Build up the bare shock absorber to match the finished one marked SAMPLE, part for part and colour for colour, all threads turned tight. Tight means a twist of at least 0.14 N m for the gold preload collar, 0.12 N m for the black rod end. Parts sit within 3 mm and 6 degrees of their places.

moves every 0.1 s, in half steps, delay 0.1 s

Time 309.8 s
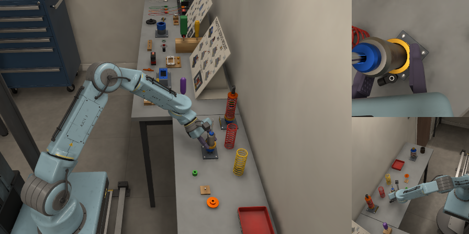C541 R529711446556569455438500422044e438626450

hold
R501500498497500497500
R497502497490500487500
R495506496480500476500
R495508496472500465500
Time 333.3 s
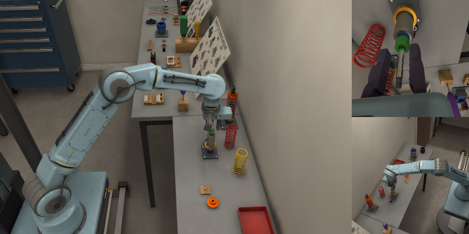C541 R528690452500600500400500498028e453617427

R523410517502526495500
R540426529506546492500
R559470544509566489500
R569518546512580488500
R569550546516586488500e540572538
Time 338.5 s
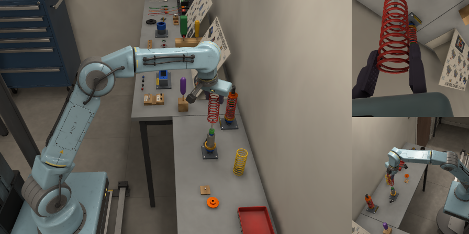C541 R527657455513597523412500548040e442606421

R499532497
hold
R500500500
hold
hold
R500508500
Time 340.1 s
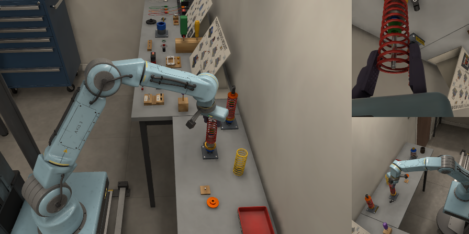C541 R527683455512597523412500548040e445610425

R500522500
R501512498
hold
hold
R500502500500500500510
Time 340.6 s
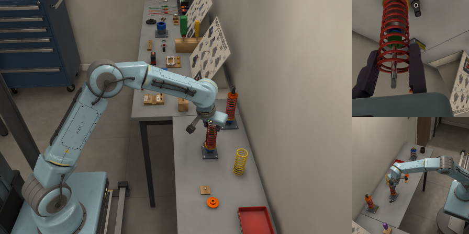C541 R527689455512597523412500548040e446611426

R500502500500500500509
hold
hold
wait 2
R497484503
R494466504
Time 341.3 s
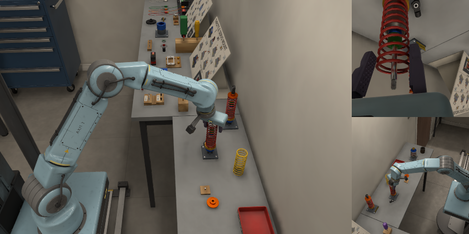C541 R527689455512597523412500548049e446611426

R495440502498496499500
R499424493496492500500
R498432464490486502500
R497458433486480502482e498486475
R497498418488480503500e501488474
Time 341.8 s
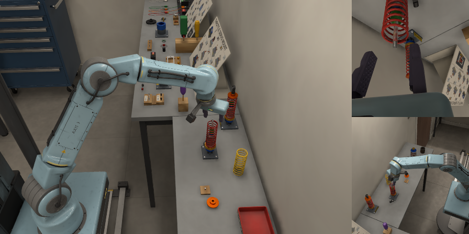C541 R526674452511597520410501543049e443607422

R497534413489484504500e507490475
R499554410490486502500e511494474
R499556414492486503500e513498475
R497556418492486503500e517502477
R499558414492488503500e521504477
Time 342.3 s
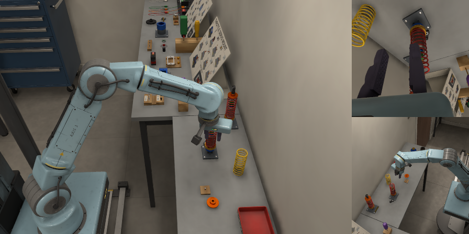C541 R525682429506599512404503528031e445605415

R497556413493488501500e523506478
R497556413493488501500
R498560416492488503500
R498562420492486503500
R500564428492486503500
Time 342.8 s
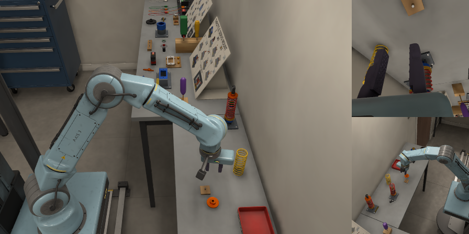C541 R525698406503600505401502516031e452607408

R499562438492488503500
R499552462495492502500
R498538484497496501500
R500518496
R500506500
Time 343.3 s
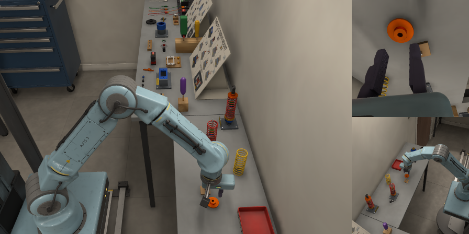C541 R525712392500600500400500507031e460612404

hold
hold
R502510501
R502520501
R500530500e514516508
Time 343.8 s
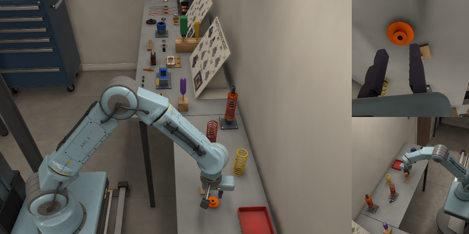C541 R525714392500600500400500507031e461613404

R501532498
R500528500
R500522500500500500489
R504512500
R509504500
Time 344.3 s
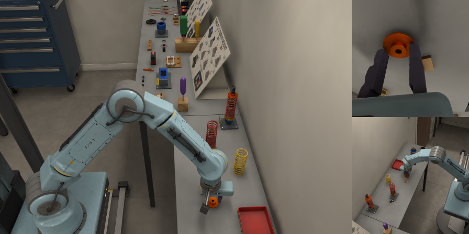C541 R525721392500600500400500507031e465617405

R507500499
hold
hold
R500500500500500500479
hold
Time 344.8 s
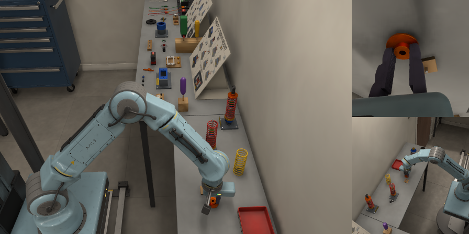C541 R526722392500600500400500507020e465618405

hold
hold
hold
hold
R500484500
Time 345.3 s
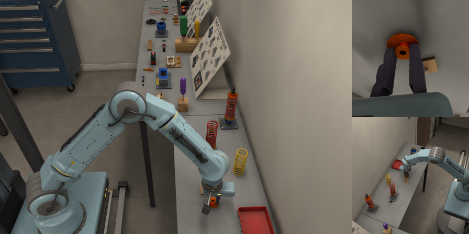C541 R526722392500600500400500507019e465618405

R500464504500498500500
R501442522500492500500
R503428543500488500500
R502424560500486500500
R504426570500486500500e466482527
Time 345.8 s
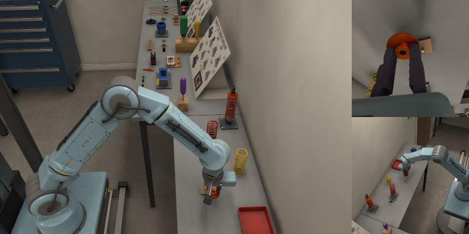C541 R527710397500600500400500501019e460612406

R504430579500486500500
R503432580499484502500
R504430579500484500500
R503430580500486500500
R503430580500486500500
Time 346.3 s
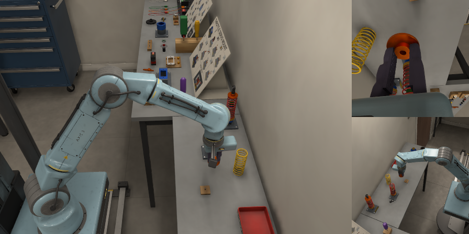C541 R528691417500600500401500487019e452608412

R504430579500486500500
R504432579500484500500
R504434579500484500500e503514528
R505440581500484500500
R504452574499484502500
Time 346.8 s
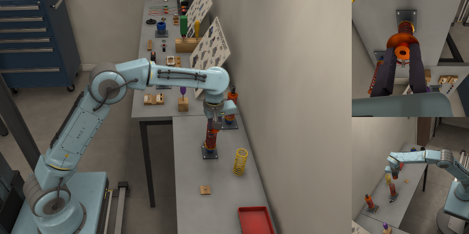C541 R528673437501600500403500475019e450610417

R503480552501486503500
R502508529502492501500
R501514512
hold
hold
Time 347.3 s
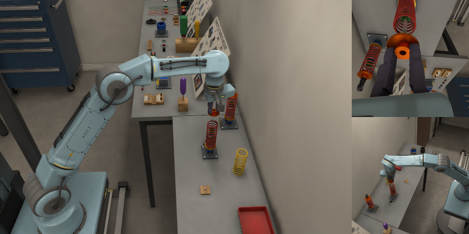C541 R529667451500600500407500464019e453614422

hold
R501512498500498500500
R501526498
R500532500
R499528502
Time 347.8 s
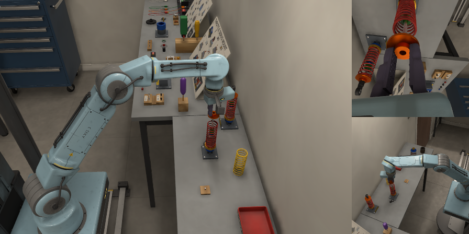C541 R529671451500600500407500463019e453614422

R498524499
R500522500
R500520500
R500520500
R500522500
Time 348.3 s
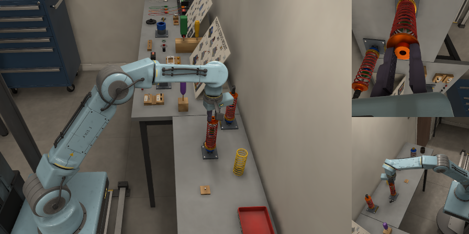C541 R529677451500600500407500463019e453615422

R500520500
R500512500
hold
hold
hold
R500500500500500500511
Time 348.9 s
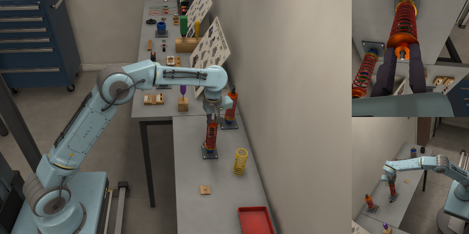C541 R529681451500600500407500463019e454615423

hold
hold
hold
hold
hold
R496482498500502500500
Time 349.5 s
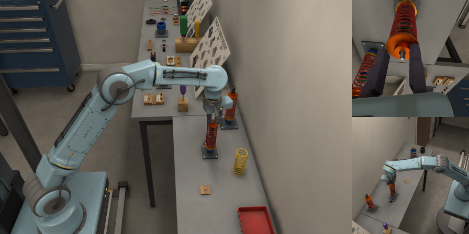C541 R529681451500600500407500463030e454615423

R494462499498506499500
R493440515497524501500e492500514
R497438536497540503492e501518527
R497486560495546502500e505536542
R495548570493544501500
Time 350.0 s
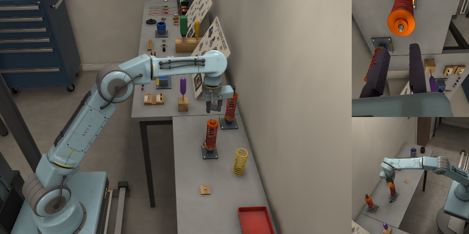C541 R528669456499600498401499484026e452616425

R497590560495542502500
R498606539496540500500
R499608517496538498500
R500610511496538498500
R502606505496536500500e507548538
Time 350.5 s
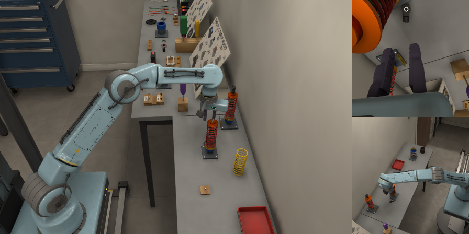C541 R527695468497600494403498523022e455628437

R501598503496532500500
R499576502496522498500
R500548500498512499500
R500522500
hold
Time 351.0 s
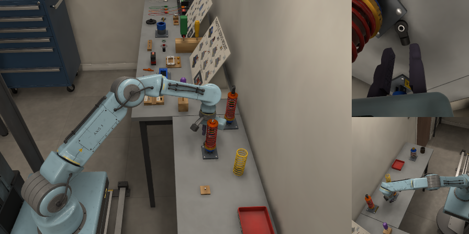C541 R527715468495600492410499543022e457638445

R500500500
hold
R500502500
R500508500
R500520500
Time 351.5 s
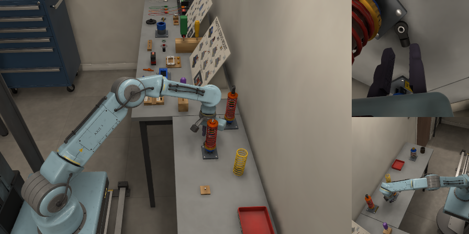C541 R527716468495600492410500543022e457639445

R500530500
R500534500
R499530502
R500524500500500500492
R503510497
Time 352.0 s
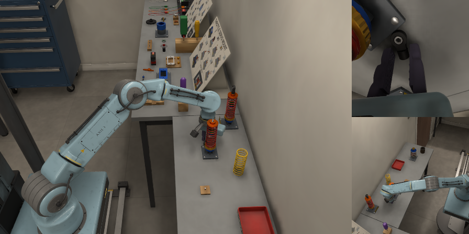C541 R527723468495600492410499543022e458642446

R508502497
R505500498501500498497
hold
R500500500498500499493
R500500500498500499493
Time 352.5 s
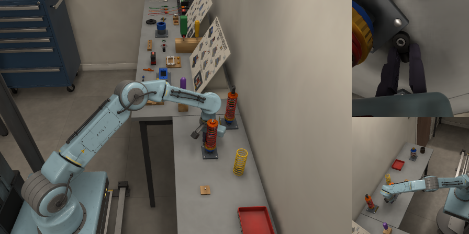C541 R528724468496600492410500543014e459643446

R500500500500500500493
hold
hold
hold
R500482500
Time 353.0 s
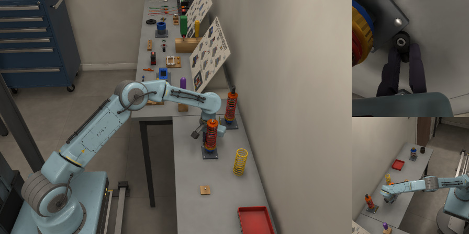C541 R528724468496600491410500543013e459643446

R500460500
R500430500
R500410500e486468487
R500396500e487468485
R499392502e490468483
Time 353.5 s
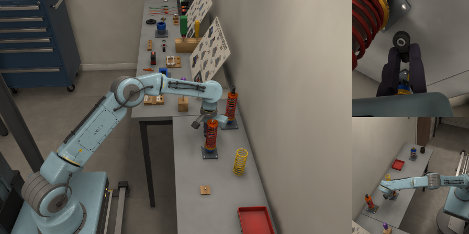C541 R528708468496600492410500543013e457637444

R500388500
R501392498502504501500
R500392496506512501500
R499396493515522500500
R497404488528542501500
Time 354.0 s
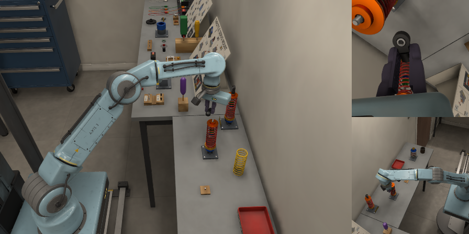C541 R528680468496600494411499546013e456628437

R497418481540560505500
R499440478545570511500e478448457
R499456478549572518500e478454462
R503470479548568524500e481462463
R503474477548568530500e488468464
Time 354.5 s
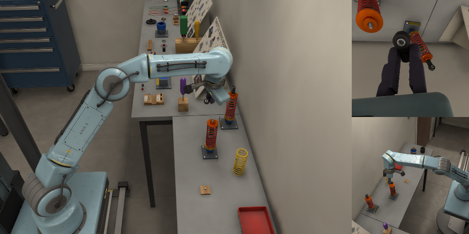C541 R528660463495593536455465583013e451615426

R503480479547564536500e493476466
R505484480548560544500e498484471
R506490481549554548500e507492475
R507496485549550552500e512500479
R506504487550546560500e521508483
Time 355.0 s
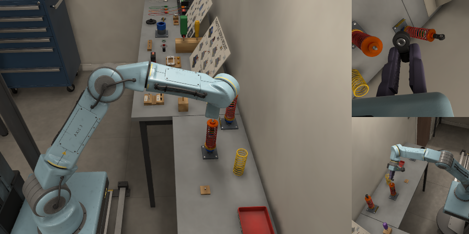C541 R529655457496569572517429568013e450610418

R507512490550540564500
R508522493549532566500
R510526493549524568500
R510532493548518570500
R510536493549512572500
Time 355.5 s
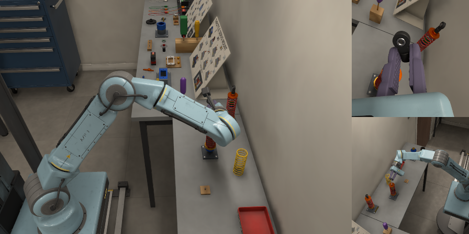C541 R531660454497522597581444515013e458614414

R507538494549504572500e554550491
R507538494546500569500
R506532496534496550500
R503524497522496529500
R502512501510498513500
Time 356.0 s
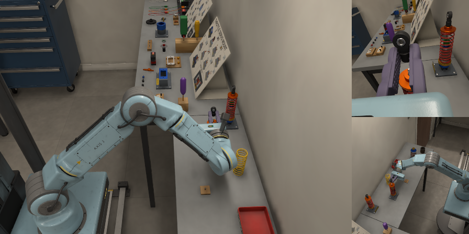C541 R533669453498482598600496502013e471626411

R499504502
hold
hold
R500502500
R500506500
R500510500
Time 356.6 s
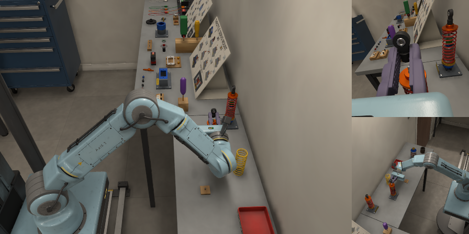C541 R533670453498479598600500502013e472628410

R500512500
R500512500
R500510500
R499510502
R500512500
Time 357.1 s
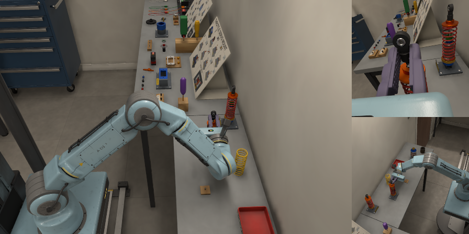C541 R533673453498479598600500502013e474629410

R500512500
R500510500
hold
hold
R500500500
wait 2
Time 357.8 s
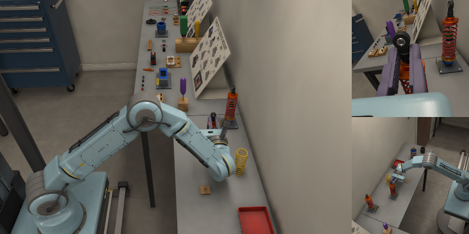C541 R533675453498479598600500502013e474630410

hold
R500500500500500500510
R500500500500500500508
hold
hold
R500500500498500499500
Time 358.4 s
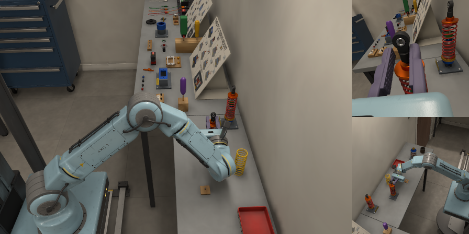C541 R533675453498479598600500502021e474630410

R504504502489500500500
R507506503478500501500
R505504504471500500500
R501502503474500499500
R499500502485500500500
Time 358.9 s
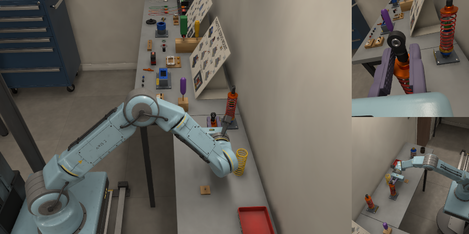C541 R534676454498496600600500502021e472629413

hold
hold
R512498497
R522498499
R515500526
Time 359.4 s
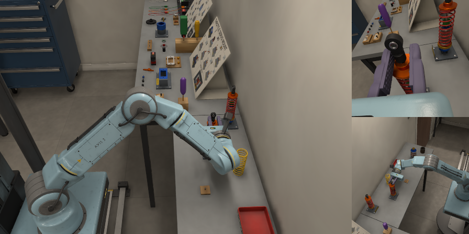C541 R536676454498500600600500502024e471628415

R503500552
R486500546
R474502515e480486515
R478500471e493484490
R495500447
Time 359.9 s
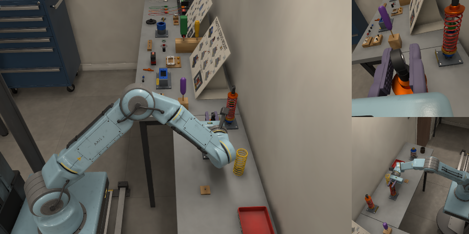C541 R533676460498500600600500502022e468628419

R512500453
R528500482
R524502530
R504502554
R485500544
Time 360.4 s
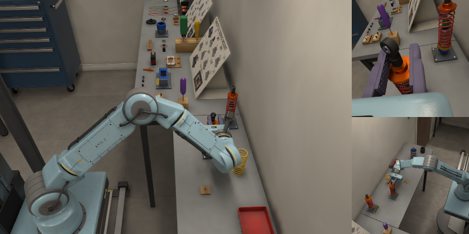C541 R536676457497500600600500503025e471630416

R475502513
R477500472
R495498447e506490472
R512498453
R525498483
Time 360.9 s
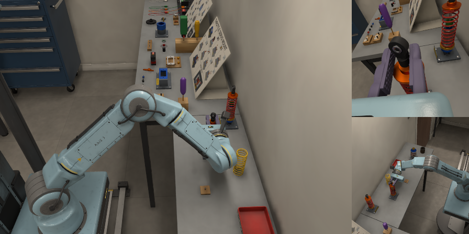C541 R534676454498500600600500502022e469627416

R523502528
R506502555
R487502544
R474502515
R480500471
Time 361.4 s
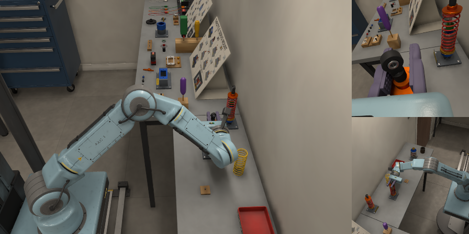C541 R534676461498500600600500502021e470629419

R495498447
R511498457
R526498485e517520497
R525504528e506524525
R505502557e492516538
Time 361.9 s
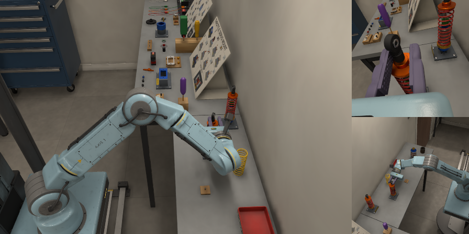C541 R536676454498500600600500502026e471629415

R486500546e482496531
R474502515
R478500471
R496500446
R511500455
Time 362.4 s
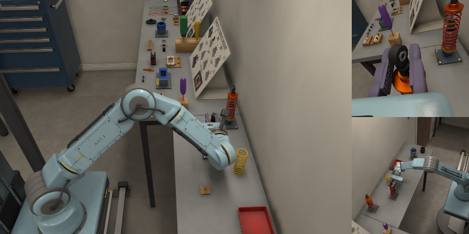C541 R533677457498500600600500502021e469628418

R527498484
R525502528
R504500554
R484500545e480498535
R474502515
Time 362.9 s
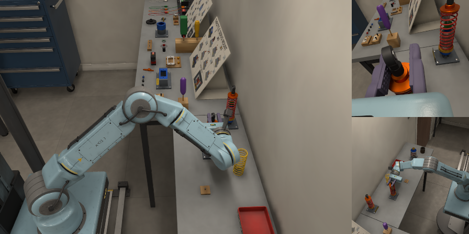C541 R535676460497500600600500503023e471630418

R478500471
R496498446
R512498448
R525498483
R524502530
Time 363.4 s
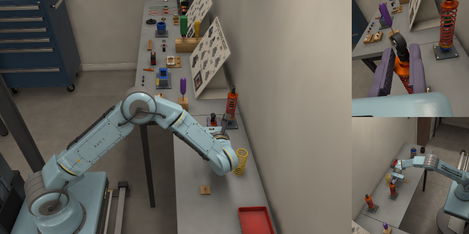C541 R535676453498500600600500502022e471628415

R506502555
R485500544
R474502515e479484517
R480500471e493484490
R493500447e506488468
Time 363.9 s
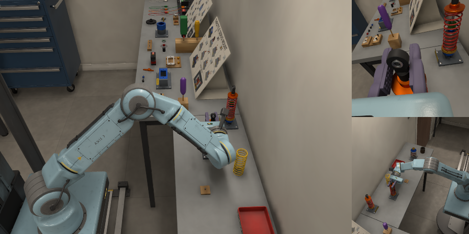C541 R533677460498500600600500502021e469629420

R501498450
R507498479
R506498496
hold
hold
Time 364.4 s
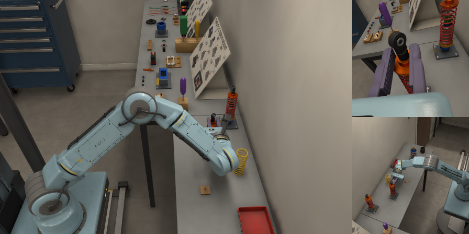C541 R534677453498500600600500502021e471628415

hold
R506492505497500497514
R512486508493500490500
R509486509481498470500
R502490505466494448500
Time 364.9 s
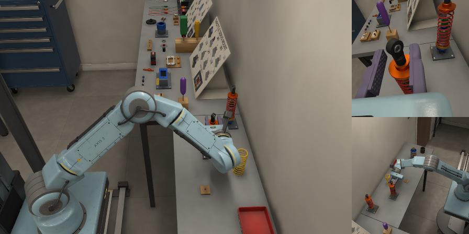C541 R536675454498504600600494502036e470628416

R496488505458488433500
R497490503453482429500e462470520
R496492505451474428500e463474523
R492494507452468430500e462476522
R490496507452462435500
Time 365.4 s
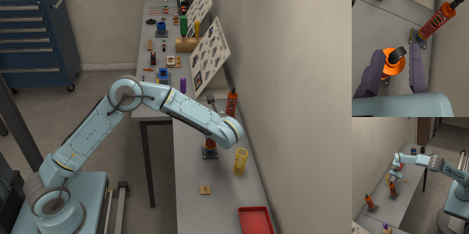C541 R535672456497545589574441532036e462621420

R495500502451458439500
R495504502451452443500
R493506506452446446500
R489504506451440452500
R488506503451436458500e481502527
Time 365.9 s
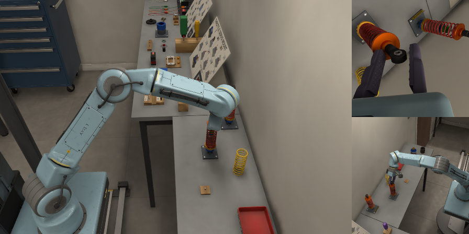C541 R532672457498578563519438576036e453616425

R489508500452434465500e485508528
R487508499451430472500
R487506494451428478500
R490506493454432486500
R492506494462446492500
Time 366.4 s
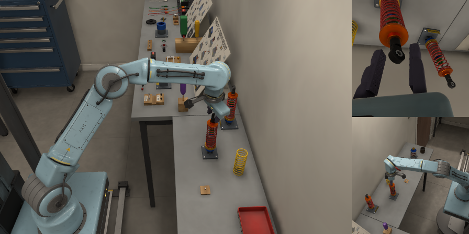C541 R529674456499599517444486581035e449617431

R495504496473462497500
R496502498487480501500
hold
hold
hold
R504500491500466500483
